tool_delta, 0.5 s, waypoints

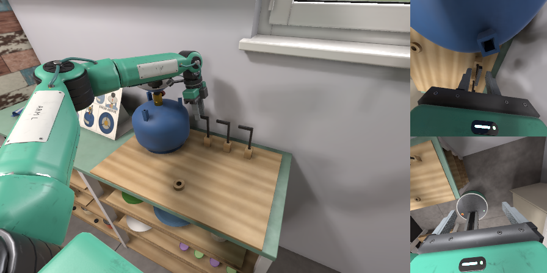R 391 134 193, 0 100 0, 88 0 -48, 110. L -22 409 663, 16 98 -7, 40 0 92, 33. Base. Head 29 38. Camera 569, 0 62 79, 100 0 0

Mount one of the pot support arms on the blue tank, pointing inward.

R500500500500500500500 L500499518 B500500500
